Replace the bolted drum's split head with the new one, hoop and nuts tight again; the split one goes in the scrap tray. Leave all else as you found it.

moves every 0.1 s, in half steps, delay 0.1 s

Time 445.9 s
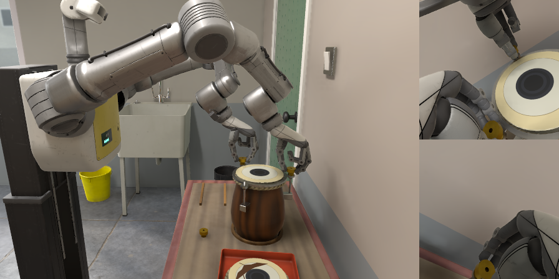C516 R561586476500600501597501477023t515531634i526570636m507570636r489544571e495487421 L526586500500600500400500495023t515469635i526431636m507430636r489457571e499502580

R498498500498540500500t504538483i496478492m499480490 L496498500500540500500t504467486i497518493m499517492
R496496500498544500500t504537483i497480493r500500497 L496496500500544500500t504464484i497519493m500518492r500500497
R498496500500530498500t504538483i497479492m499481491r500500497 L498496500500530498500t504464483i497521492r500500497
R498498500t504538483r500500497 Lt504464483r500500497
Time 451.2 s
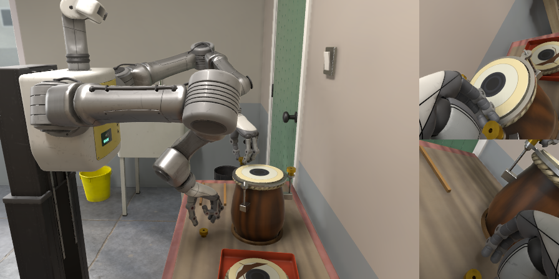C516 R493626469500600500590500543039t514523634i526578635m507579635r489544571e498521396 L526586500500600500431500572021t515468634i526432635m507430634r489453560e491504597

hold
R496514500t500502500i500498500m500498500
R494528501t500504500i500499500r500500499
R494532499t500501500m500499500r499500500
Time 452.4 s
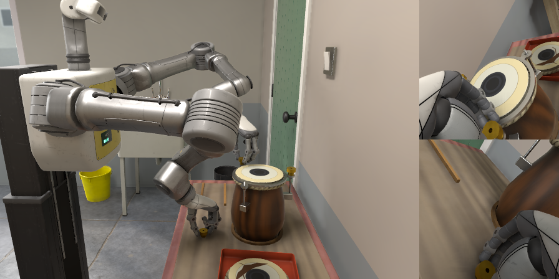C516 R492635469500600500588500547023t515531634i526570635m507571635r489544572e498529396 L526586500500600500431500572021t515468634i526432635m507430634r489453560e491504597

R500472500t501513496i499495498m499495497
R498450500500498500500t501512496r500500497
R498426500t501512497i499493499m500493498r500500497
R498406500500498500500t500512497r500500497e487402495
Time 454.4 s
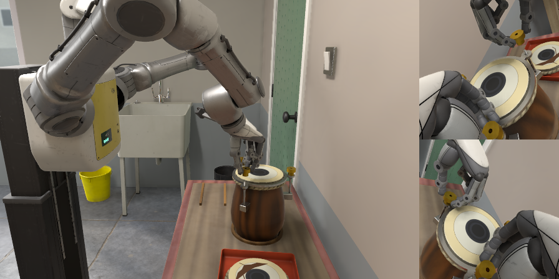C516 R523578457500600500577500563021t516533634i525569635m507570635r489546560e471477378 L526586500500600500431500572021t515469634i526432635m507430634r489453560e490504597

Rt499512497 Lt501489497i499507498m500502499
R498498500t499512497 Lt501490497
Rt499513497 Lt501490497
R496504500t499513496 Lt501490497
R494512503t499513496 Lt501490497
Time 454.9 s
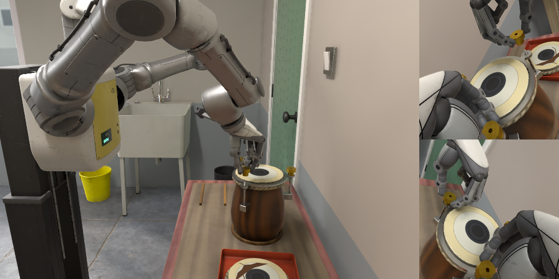C516 R523578457500600500577500563021t516532634i525569635m507570635r489546560e471477378 L526586500500600500431500572021t515468634i526432635m507430634r489453560e491504597

R495518505t499513496 Lt501490497
R496516502t499512497 Lt501490498
R498514500t499512497 Lt501490498
R498510500500500500500t499512497 Lt501490498
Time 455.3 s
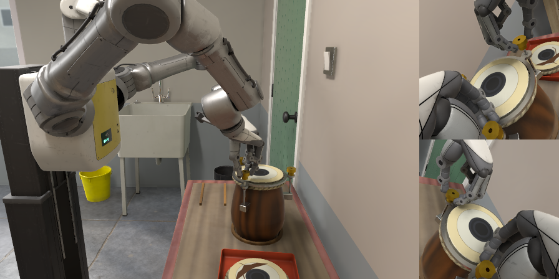C516 R523582457500600500577500563021t516533634i525569635m507570635r489546560e474478379 L526586500500600500431500572021t515469634i526432635m507430634r489453560e491504597

R496508500t499512496 Lt501489497
R496508500t499512496 Lt501489497
R496506500t499512496 Lt501489497
Rt499512497 Lt501490498
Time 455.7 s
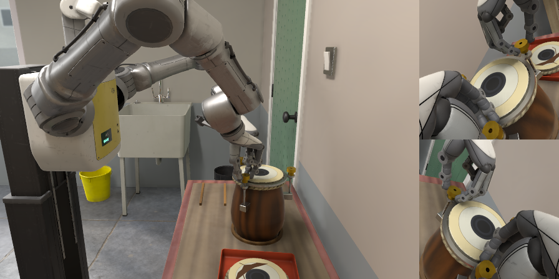C516 R523584457500600500577500563021t516533634i525569635m507570635r489546560e475480380 L526586500500600500431500572021t515468634i526432635m507430634r489453560e490504597

Rt499512497 Lt501490498
Rt499512497 Lt501490497
Rt499512497 Lt501490497
Rt499512497 Lt501490497
Rt498512496 Lt501490498
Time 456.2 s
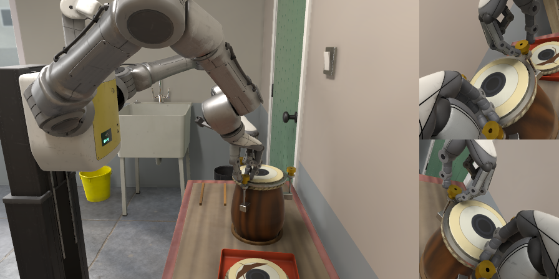C516 R523584457500600500577500563021t516532634i525569635m507570635r489546560e475480380 L526586500500600500431500572021t515468634i526432635m507430634r489453560e491504597

R496500500t498513496 Lt501490498
Rt498512496 Lt501490498
Rt498512497 Lt501490497
R496498500t498512497i500494499 Lt501490497
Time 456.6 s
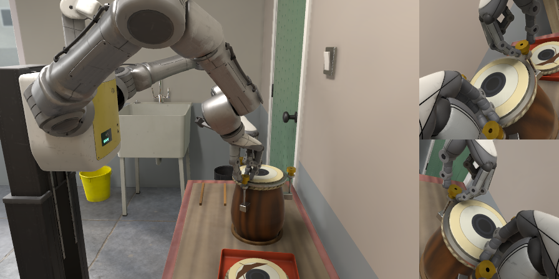C516 R523584457500600500577500563021t516533634i525569635m507570635r489546560e475480380 L526586500500600500431500572021t515468634i526432635m507430634r489453560e491504597

Rt498512497 Lt501490497
Rt498511497i500495499m499495499 Lt501490498
R496502500t498509498i499496499m499496499 Lt501490498
R496504498500504502500t497507498i499497499m500497499 Lt501490498
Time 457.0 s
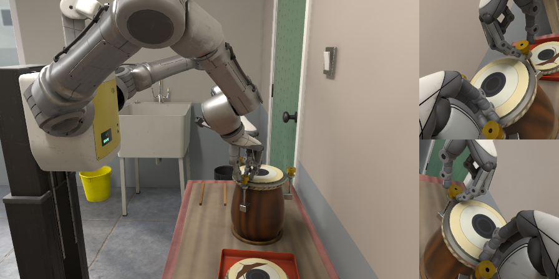C516 R523584457500600500577500563021t516532634i526569635m506570635r489546560e475480380 L526586500500600500431500572021t515468634i526432635m507430634r489453560e491504597

R494504499500528502500t497506498i499498499e511524495 Lt501490497
R494502501500556500500t497505499e519544490 Lt501489497m500502500
R496498500500572498500t497504499m500497499r500500501 Lt501489497i498508498
R496498500500586498500t497504499 Lt501489497
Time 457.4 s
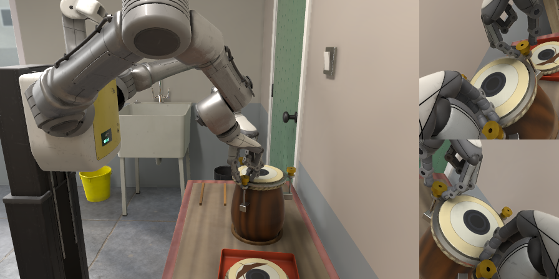C516 R522585457499600501594500533022t516533634i526570635m507571635r489546560e478485379 L526586500500600500431500572021t515468634i526432635m507430635r489453560e490504597

R496500502498600500500t497503499r500500502 Lt501489497
R498500502498608500500t497503499 Lt501489497
R498500502498610500500t497503499r500499501e554508602 Lt501489497m500503499
R496500500498610500500t497504499r500499501 Lt501489497
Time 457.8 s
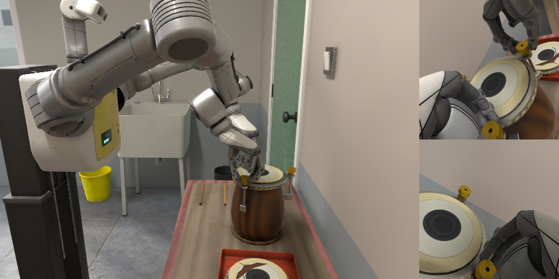C516 R523585458499600501591501458022t516532634i526570635m507571635r489546562e488486396 L526586500500600500431500573021t515468634i525432636m507430635r489453560e491504597

R496500500498606500500t498503499i500498499m500498499 Lt501488497
R496500500498572500500t499501500i500499500m500499500 Lt500488497i499509497
Rt500499500i500501500m500501500r500501499 Lt500488497
R496500498498468500500 Lt501487496
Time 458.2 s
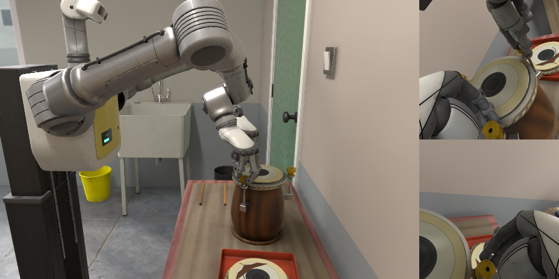C516 R523585458500600501558501418023t515532634i526570635m507571635r489546563e493490407 L526586500500600500431500573021t515468634i526432635m507430635r489453560e491504597

R496500498498418500500t500499500i500501500m500501500e476482450 Lt501487496
R496498496500394500500t500499500i500501500m500501500 Lt500487497m500503499
R496496496502388500500t500497500i500503500m500503500 Lt500488497
R498498498502388500500t499496500i500504500m500505500e450496401 Lt500488497m500504498
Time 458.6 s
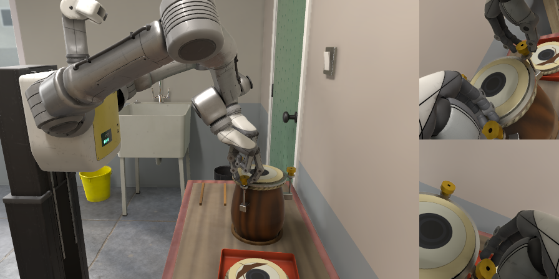C516 R522585458499600500597501475027t515530634i526573635m507573635r489546562e486487392 L526586500500600500431500573021t516468634i526432635m507430635r489453560e490504597

R498498498502390498500 Lt500488496
R498496498502404498500t500497500m500502500r500498504 Lt500487497
R498498498502420500500r500498507e467496456 Lt500487497m500503499
R500498498502430502500t500498500r500498507e477486478 Lt500487497
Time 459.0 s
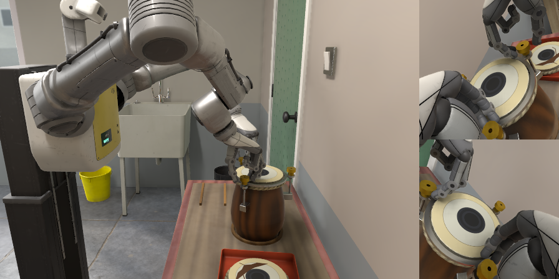C516 R522585457500600499589501546034t515526634i526576635m507577635r489544566e477486378 L526586500500600500431500572021t515468634i526432635m507431634r489453560e490504597

R516496482504452500500r500499505 Lt501487496
R536496460 Lt500487496
R531498474r500500502 Lt500488497
R514498514e516500520 Lt500488497
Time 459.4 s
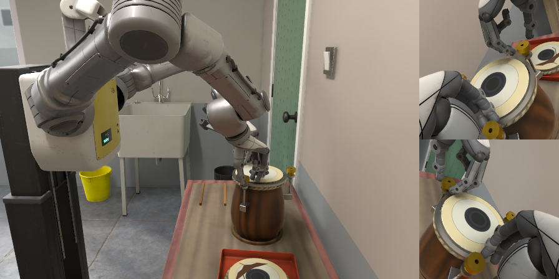C516 R527585452500600500577500563035t514525634i526576635m507577635r489543571e474486373 L526586500500600500431500572021t515468634i526432635m507430634r489453560e490504597

R487498548500500500500 Lt501487497
R465498559 Lt501486496
R451498544 Lt501486496
R448498524t501506500 Lt501487496
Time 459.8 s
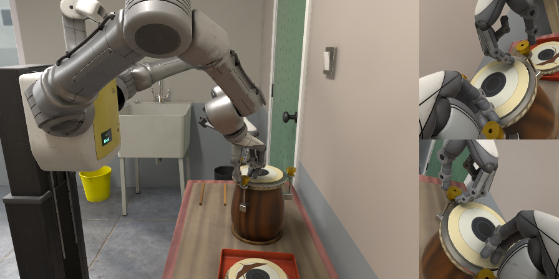C516 R522585462500600500577500564038t514523634i526576635m507577635r489544571e477483380 L526586500500600500431500573021t515468634i526432635m507430634r489453560e491504597

R463500494 Lt501487497
R482500468t500501500 Lt500488497
R508500451 Lt500488497
R530498444e479500476 Lt501487497
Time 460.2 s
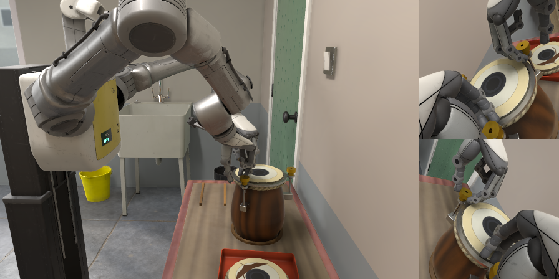C516 R518585458500600500577500564038t514525634i526576635m508583636r489544571e474483376 L526586500500600500431500572021t515468634i526432635m507430634r489453560e491504597

R543500453m499493499e490504485 Lt501487497
R547502472i498496500m499492499e505514495 Lt500488497
R532502502i498493499m500498500e518510514 Lt500488497
R514500531i499498500e526500533 Lt500489497
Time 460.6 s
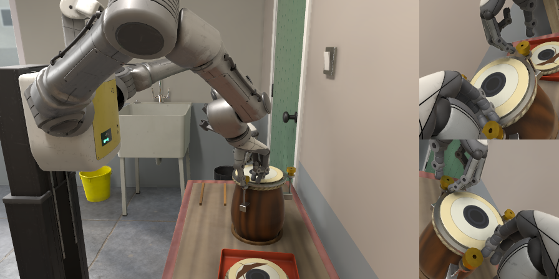C516 R527585452499600500577500564034t514525634i526576636m507575635r489544571e474484375 L526586500500600500431500572021t515468634i526432635m507431634r489453560e490504597

R488498550m500501500 Lt501489497i498508498m500502499
R464498557 Lt500489497
R451496544 Lt501489497
R451496526 Lt501489497i499507498
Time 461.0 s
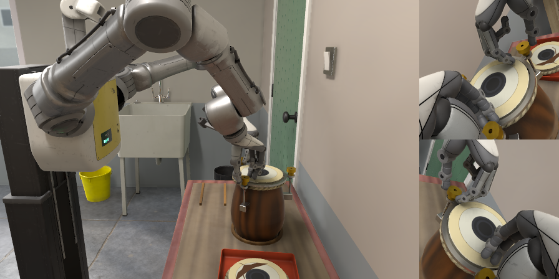C516 R522585462500600500577500564037t514523634i525576636m507576635r489544571e477481382 L526586500500600500431500573021t515469634i525432636m507430634r489453560e491504597

R463498496 Lt500489497
R482500466 Lt500489497i499508497
R506500451e479496476 Lt500489497
R530500444e481504474 Lt500488497i498509497m500503499
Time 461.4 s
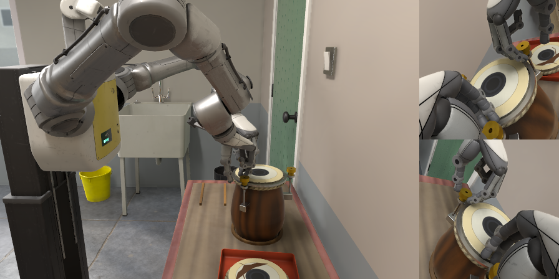C516 R518585458500600500577500564038t514525634i525576636m508583636r489544571e474480378 L526586500500600500431500573021t515468634i526432635m507430634r489453560e490504597

R545502452m499493499e491516475 Lt500488496
R547504470m499492498 Lt500488497i498510497m500504499
R533500486i499494499m500498500 Lt500488497
R514498496m500501500 Lt501487496
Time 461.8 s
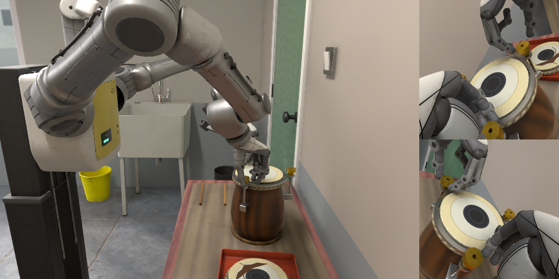C516 R527585451500600500577500564034t514525634i525576636m507575635r489544571e473483375 L526586500500600500431500573021t515469634i525432635m507431634r489453560e490504597

Ri501500500 Lt501486496
Ri500501500m500501500 Lt501486496
Ri500501500 Lt501487497
R498500516 Lt500487497
R496500537 Lt501487497
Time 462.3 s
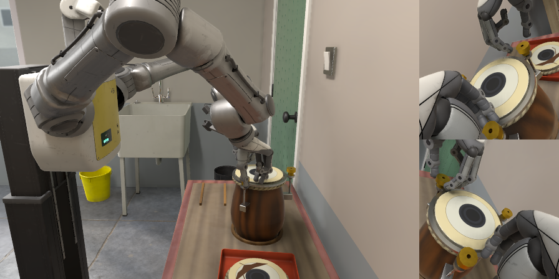C516 R528585451500600500577500563035t514525634i525576635m507577635r489544571e474483376 L526586500500600500431500573021t515469634i525432635m508431634r489453560e490504597

R482498552 Lt501487496i499508498
R464498557 Lt501487496
R451498544 Lt500488497m499502499
R449498526e506492515 Lt500487496
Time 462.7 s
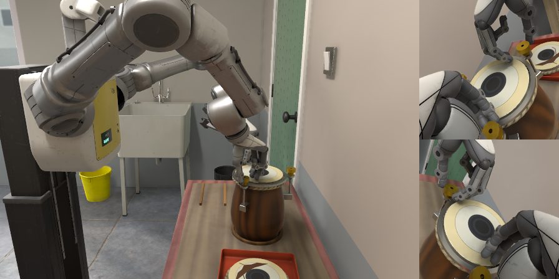C516 R523585461500600500577500564040t514521635i526577635m507577635r489544571e477480383 L526586500500600500431500573021t515468634i525432635m508431634r489453560e491504597

R463500494e493494495 Lt500487497m500503499
R482500466 Lt500487497
R508500449 Lt500488497i498509497
R530500444e481516462 Lt500488497
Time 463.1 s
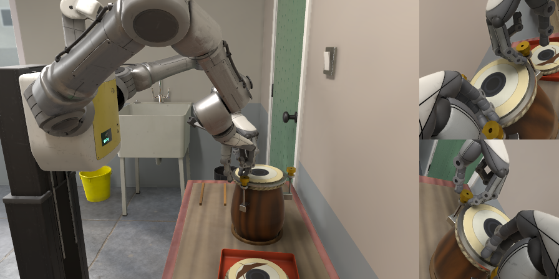C516 R517585459500600500577500564037t514525634i526577635m507580636r489544571e474479379 L526586500500600500431500573021t516468634i526432636m507430634r489453560e490504597

R543502455m499493499e492528465 Lt500489497
R545502471m499492498 Lt500490497i499509497
R532502502i499493499m500498499 Lt500490497
R514500533i500498500 Lt500488497
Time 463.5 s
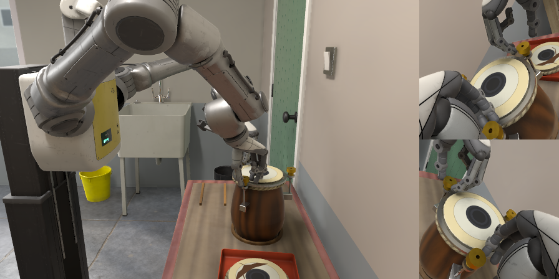C516 R527585451500600500577500564035t514525634i526577635m507576635r489544571e474483376 L526586500500600500431500572021t515469634i525432635m507431634r489453560e490504597

R488498552m500501501 Lt501486496
R464496557 Lt501486496
R451498544e514484535 Lt501486496
R449498526 Lt500487497
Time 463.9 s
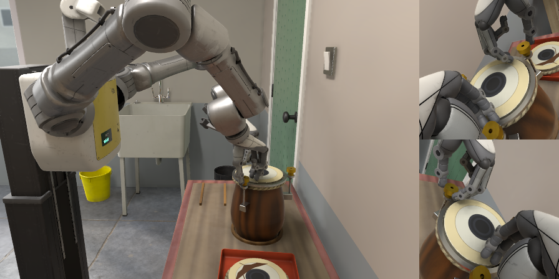C516 R523585461500600500577500564039t514521635i526576635m507576636r489544571e477480383 L526586500500600500431500573021t515468634i526432635m507431634r489453560e491504597

R463498494 Lt500487497
R482500466 Lt500487497
R508500449 Lt500488497
R532500446e482514464 Lt500488497
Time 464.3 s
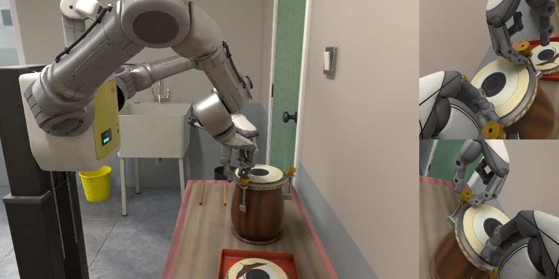C516 R517585459500600500577500564037t514525634i526576635m507580637r489544571e474479379 L526586500500600500431500573021t516468634i526432635m507430634r489453560e491504597

R545502454m499493498e492526469 Lt500488497
R545502471m499493498 Lt500489497
R532502500i498494499m500498499 Lt500489497
R514500533m500501500 Lt500489497
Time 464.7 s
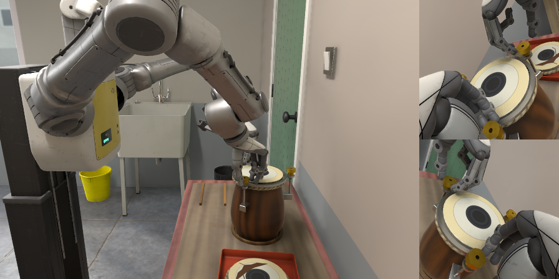C516 R527585451500600500577500564035t514525634i526577636m506576635r489544571e474483375 L526586500500600500431500572021t515468634i526432635m507430634r489453560e490504597

R488498552i499500500m500501500 Lt500488497m500502499
R464498557i500501500 Lt500488497
R451498544t500501500e514484535 Lt501488497
R449498526t501506499 Lt501488496
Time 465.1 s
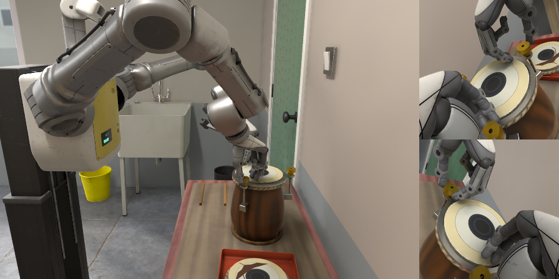C516 R523586461500600500577500564039t514521635i525576635m507576635r489544571e478480383 L526586500500600500431500573021t515469634i526432635m507430634r489453560e491504597

R463498494 L498498500t501488496
R482500466t500501500 Lt501488497m499503499
R508500451 Lt500488497m499504499
R530500446t500499500e482516464 Lt501488497
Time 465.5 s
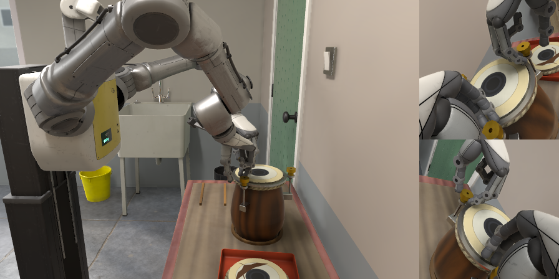C516 R517585459500600500577500564037t514525634i525577635m507580636r489544571e474480379 L526586500500600500431500573021t516468634i526432635m507430634r489453560e491504597

R543502453m499493499e490526467 Lt501488497i498509498
R547502470i500496500m500493499 Lt500488497i498510497
R533500486i499493499m500498500 Lt500488496
R514498498i500498500m500501500 Lt501487497
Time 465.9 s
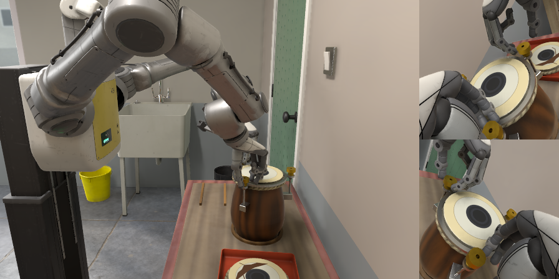C516 R527586451500600500577500564035t514525634i526577636m507576635r489544571e473484374 L526586500500600500431500573021t515468634i526432635m507431634r489453560e490504597

Rm500501500 Lt501487497i498508498
Ri500501500 Lt501487497
Lt500488497
R498500516 Lt500489497m500502499
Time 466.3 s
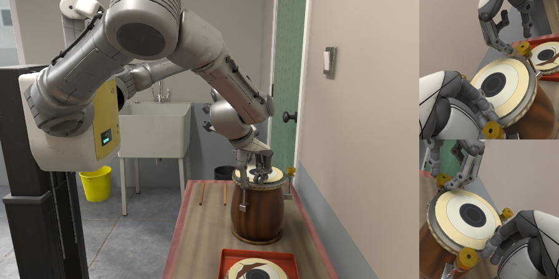C516 R528585451500600500577500564035t514525634i525576635m507576635r489544571e473484374 L526586500500600500431500573021t515468634i525432636m507431635r489453560e490504597

R496500537 Lt500490497i499508497
R484498550 Lt500490497
R464498557 Lt500490497i499507498
R451498544 Lt500487497i499508498
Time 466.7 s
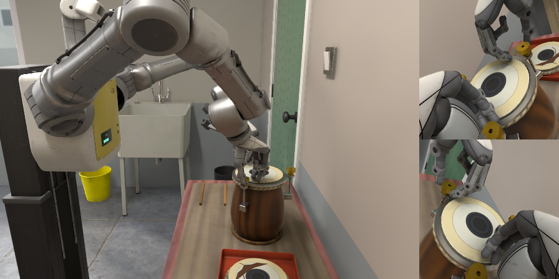C516 R524586460500600500577500563041t513519634i525576635m507576635r489544571e477481381 L526586500500600500431500573021t515469634i525433635m507431634r489453560e490504597

R449498526t501507500e506494513 Lt500486496m500503499
R461498495e491494493 Lt500486496i498509497m500504499
R482500468t500501500 Lt500487497i498510497
R508500451 Lt500487497
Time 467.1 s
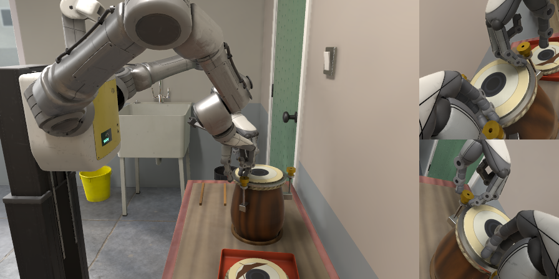C516 R517586460500600500577500563035t514526634i525576635m507577635r489544571e475480380 L526586500500600500431500573021t516468634i525432636m507430635r489453560e490504597

R530500444e481504472 Lt500487496
R543502453m499493499e491522471 Lt500488497
R547502470m499492498e504530479 Lt500490497i498509497m500503499
R532500502i499493499m500498499 Lt500490498
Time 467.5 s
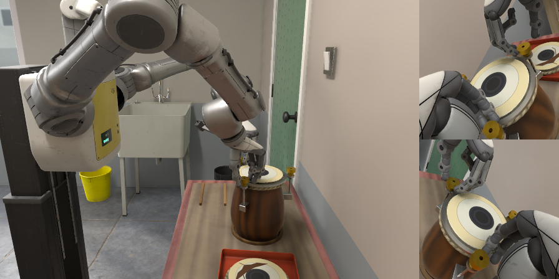C516 R525586451500600500577500564035t514525634i526578635m507576635r489544571e473483375 L526586500500600500431500573021t515468634i525432635m507431635r489453560e490504597

R514498533i500498500m500501500 Lt500490498
R488498552 Lt500488497i499507498
R464498557 Lt500488497
R451498544 Lt500489497m500502499
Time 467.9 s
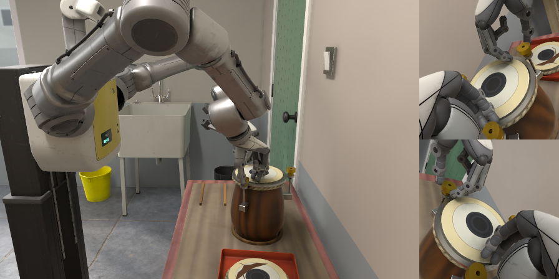C516 R524586460500600500577500564040t513520635i526576635m507577635r489544571e477481382 L526586500500600500431500573021t515469634i525433635m507431635r489453560e490504597

R449498526 Lt499490497
R463500496 Lt499490497m500502499
R482500468 Lt499490497
R506500451e479494476 Lt499489497i499509498m500503499
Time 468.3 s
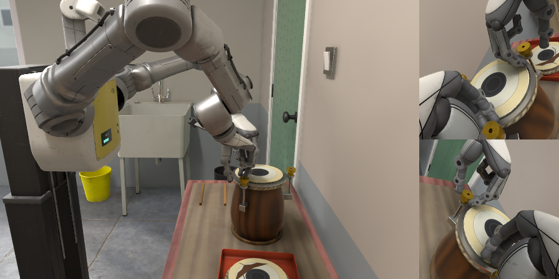C516 R517586460500600500577500563036t514525634i526576635m507577635r489544571e475481379 L526586500500600500431500573021t515468634i525432635m507430634r489453560e490504597

R530498444m500499500e481500474 Lt500487496i498509497m500504498
R545500452e491520471 Lt500487497i498510497m500504499
R551502468i499498500m498490498e501528478 Lt499488497
R538502483i497494499m499496499 Lt499489497i498512496m500505498
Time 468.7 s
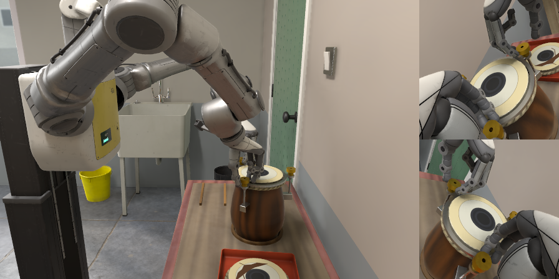C516 R525586451500600500577500564036t514525634i526578636m507576635r489544571e473484374 L525586500500600500431500573021t516468634i526432636m507430635r489453560e491504597

Rm500499500 Lt499488497i498510497m500504499
R500498502i499500500m501502500 L498498504500500498500t499488497i499508498m500502500
Ri500501500 Lt499488497
Rm500501500 Lt499489497m500502499
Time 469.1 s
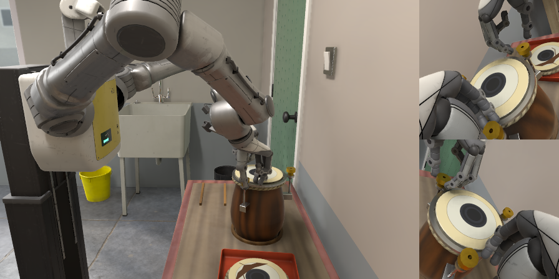C516 R527586451500600500577500564035t514525634i525576635m507576635r489544571e473484374 L525586500500600500431500573021t515468634i526432636m507431635r489453560e490504597

Lt499491498i498508498
Lt499492498i498507498m500501499
Lt499493498
Lt499493498i499506498
Lt499492498i499507498
Lt499491498
Lt499489497i498508497m500503499
Lt499489497
R491498511 Lt499489497
R473498531 Lt499488497i498509498
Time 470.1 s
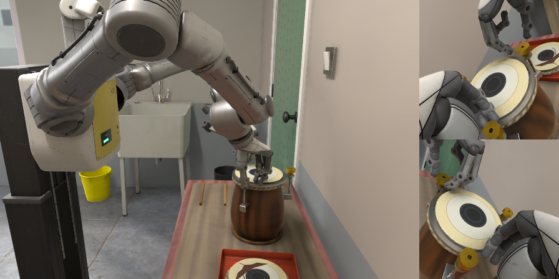C516 R527586451500600500577500564035t514525634i525577635m507576635r489544571e473484375 L525586499500600500431500573021t515468634i525432635m507431634r489453560e490504597

R464498540500502500500t500502500i500498500m500498500 Lt500487497m500504499
R475500529500504500500t501504500i500496500m500496500 Lt500487496i499509497
R489500511500506500500t501504500i500496500m500496500 Lt499488497m500503499
R496500500500500500500t501504500i500496500m500496500 Lt499490497i499509497
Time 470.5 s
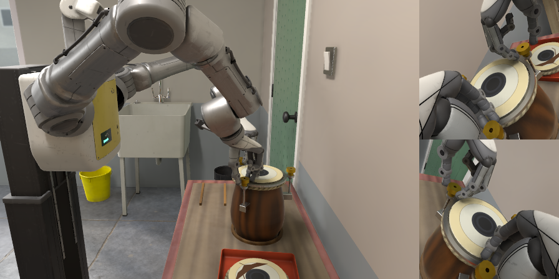C516 R522586457500600500579500561028t515529634i525573635m507573635r489544571e475482379 L525586500500600500431500573021t516468634i526432635m507430635r489453560e490504597

Rt501503500i500496500m500496500 Lt499491498
R498498500498506500500t500503500i500496500m500496500 Lt499490498
R496500502498528500500t500501500i500500499m500499500e511510505 Lt499489497
R494500503500564500500t500504499i500499499m500498499r500500497e523528507 Lt499489497
